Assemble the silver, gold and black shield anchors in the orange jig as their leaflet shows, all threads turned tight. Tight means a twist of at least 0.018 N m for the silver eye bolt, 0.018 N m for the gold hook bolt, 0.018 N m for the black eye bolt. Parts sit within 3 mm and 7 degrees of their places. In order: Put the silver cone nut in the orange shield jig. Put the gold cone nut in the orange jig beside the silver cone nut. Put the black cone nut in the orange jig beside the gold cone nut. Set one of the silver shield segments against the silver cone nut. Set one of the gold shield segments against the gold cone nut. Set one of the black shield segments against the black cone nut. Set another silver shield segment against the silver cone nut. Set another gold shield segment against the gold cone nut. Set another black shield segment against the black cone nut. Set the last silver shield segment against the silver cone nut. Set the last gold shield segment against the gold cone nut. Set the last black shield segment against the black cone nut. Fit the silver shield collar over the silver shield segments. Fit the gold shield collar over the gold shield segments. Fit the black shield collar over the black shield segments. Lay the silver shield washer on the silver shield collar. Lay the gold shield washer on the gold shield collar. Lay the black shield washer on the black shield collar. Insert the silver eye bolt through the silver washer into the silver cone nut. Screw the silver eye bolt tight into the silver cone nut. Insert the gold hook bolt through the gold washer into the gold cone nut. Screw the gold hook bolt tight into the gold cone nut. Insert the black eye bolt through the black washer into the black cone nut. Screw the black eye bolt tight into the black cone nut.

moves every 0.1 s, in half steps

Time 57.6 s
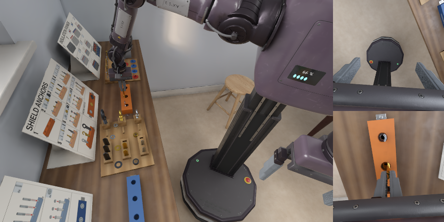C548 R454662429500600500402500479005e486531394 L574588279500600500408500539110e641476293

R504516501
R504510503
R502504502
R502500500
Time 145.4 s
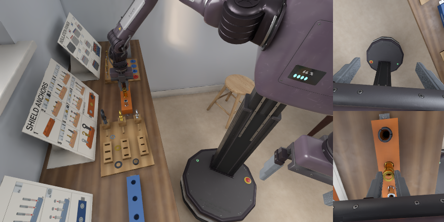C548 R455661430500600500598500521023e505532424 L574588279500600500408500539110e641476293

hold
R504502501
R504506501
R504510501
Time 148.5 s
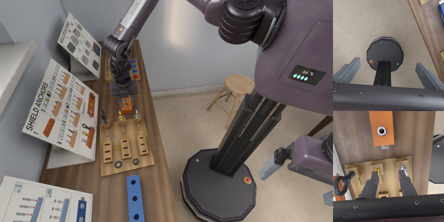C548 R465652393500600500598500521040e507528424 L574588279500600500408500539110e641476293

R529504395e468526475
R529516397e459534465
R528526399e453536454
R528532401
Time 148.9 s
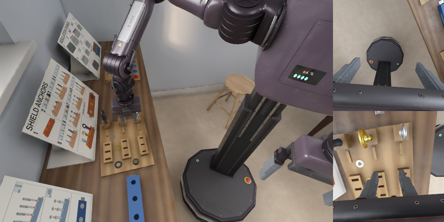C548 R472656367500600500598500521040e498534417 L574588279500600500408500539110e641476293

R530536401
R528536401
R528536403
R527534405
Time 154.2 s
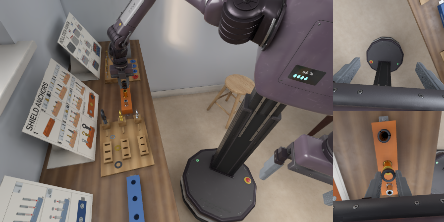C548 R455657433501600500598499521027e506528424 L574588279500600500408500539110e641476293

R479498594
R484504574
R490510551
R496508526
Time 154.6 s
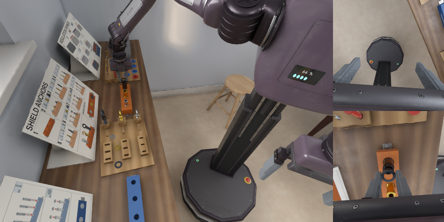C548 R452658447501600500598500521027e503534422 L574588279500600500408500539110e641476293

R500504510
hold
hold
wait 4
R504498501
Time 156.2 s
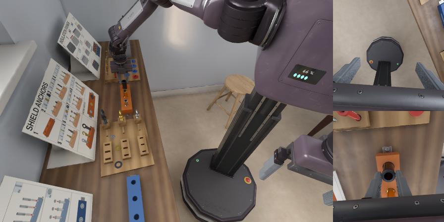C548 R452663448500600500598500521027e505540424 L574588279500600500408500539110e641475293

hold
hold
hold
hold
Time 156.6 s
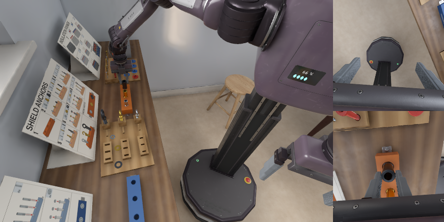C548 R452663448500600500598500521027e505541425 L574588279500600500408500539110e641476293

R502498500500500500511
hold
hold
hold
hold
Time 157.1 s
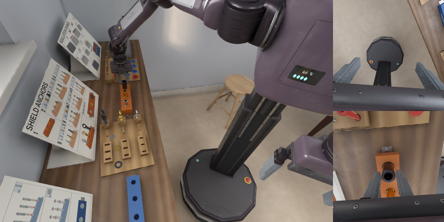C548 R452663448501600500598499521037e505541424 L574588279500600500408500539110e641476293

hold
R504496501
R504492501
R503484494
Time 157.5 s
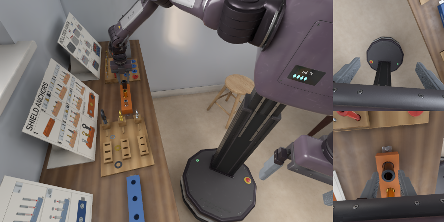C548 R452662448500600500598499521038e505540425 L574588279500600500408500539110e641476293

R501472484500496502500
R502468462500490502500
R502468436500482500500
R499472415500476500500
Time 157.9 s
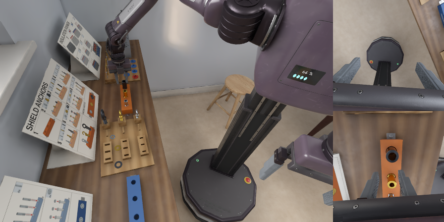C548 R451655437500600500595500531038e507533425 L574588279500600500408500539110e641476293

R499478403500474500500
R498480398498472500500
R498480398498472498500e486492486
R498478398500472500500e486494486
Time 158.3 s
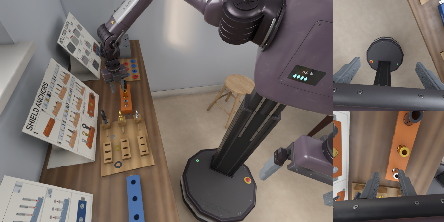C548 R451652417500600500588500548038e505529423 L574588279500600500408500539110e641476293

R498478396500472500500e482500483
R500480397500472500500
R500482397498472500500
R500488401500472500500
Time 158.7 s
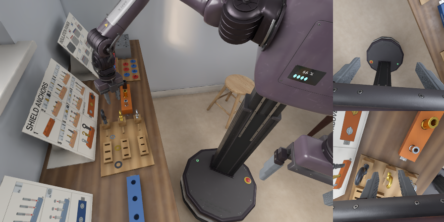C548 R450647395500600500575500566038e502528420 L574588279500600500408500539110e641476293

R498496400500474500500
R498516409500476500500
R500544423500478500500
R500566437500482500500
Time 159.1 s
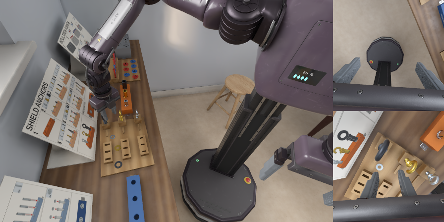C548 R449654373500600500560500580038e494533411 L574588279500600500408500539110e641476293

R500580449498486500500
R500578462498490500500
R502564474500492502500
R502544486
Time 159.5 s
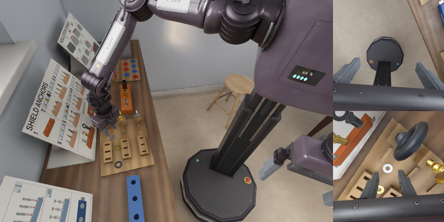C548 R449670365500600500554500584038e487542399 L574588279500600500408500539110e641476293

R503522494
R504506501
hold
hold
hold
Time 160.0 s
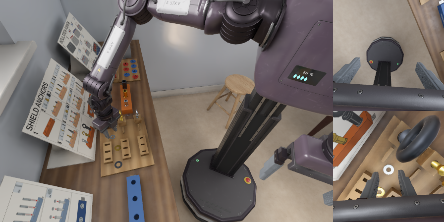C548 R449672365500600500554500584038e486544397 L574588279500600500408500539110e641476293

R502502500
R502510502
R504518503
R504524501500498500500
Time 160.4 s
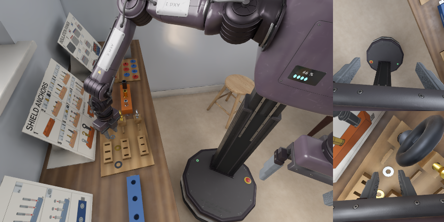C548 R449674365500600500554500584038e486545395 L574588279500600500408500539110e641476293

R502522498
R502516500
R502510500
hold
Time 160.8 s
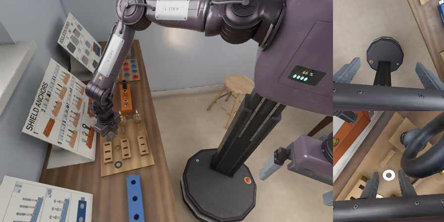C548 R449679365500600500554500584038e485548392 L574588279500600500408500539110e641476293

R504500503
R502498502500500500463
hold
hold
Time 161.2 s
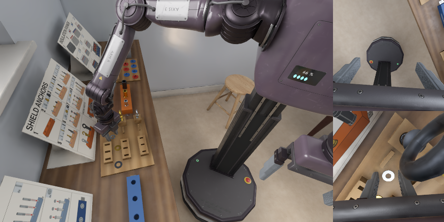C548 R449679365500600500554500584038e485548392 L574588279500600500408500539110e641476293

hold
hold
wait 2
R504494501
R504488501
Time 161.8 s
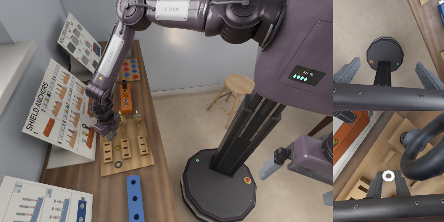C548 R449679365500600500554500584024e485548393 L574588279500600500408500539110e641476293

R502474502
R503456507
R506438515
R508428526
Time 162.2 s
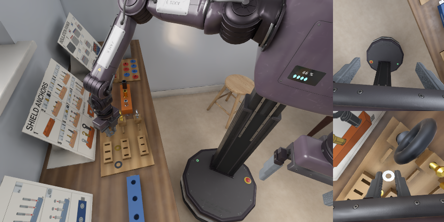C548 R449670366500600500554500584024e487542398 L574588279500600500408500539110e641476293

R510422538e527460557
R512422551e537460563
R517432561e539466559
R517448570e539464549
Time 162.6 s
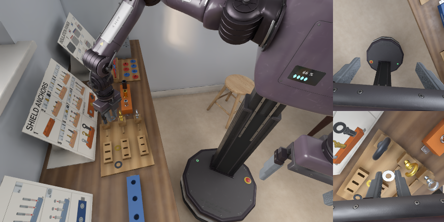C548 R451655375500600500553500585024e495533412 L574588279500600500408500539110e641475293

R520470580e534468538
R520490588
R520508590
R522522591
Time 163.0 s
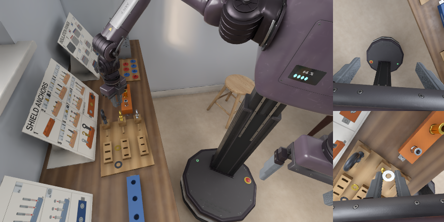C548 R455651395500600500553500585024e502527419 L574588279500600500408500539110e641476293

R521532582
R519538574
R512538553e494520499
R507534532
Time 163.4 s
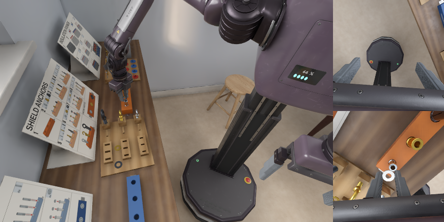C548 R459659411501600500553500584024e502528420 L574588279500600500408500539110e641476293

R506522515
R503510507
hold
hold
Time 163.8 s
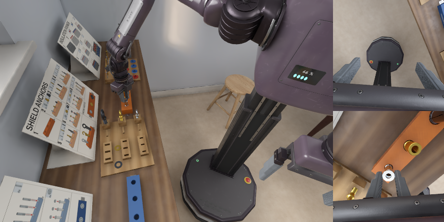C548 R459663413500600500553500585024e501530419 L574588279500600500408500539110e641476293

R504498501
hold
hold
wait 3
R502500500
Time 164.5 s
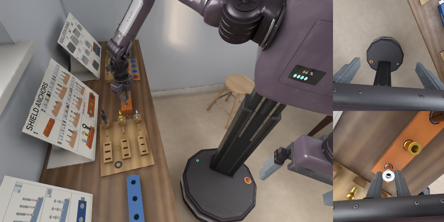C548 R459663413500600500554500584024e501530420 L574588279500600500408500539110e641476293

R504502501
R504504501
R502506500
R502504500
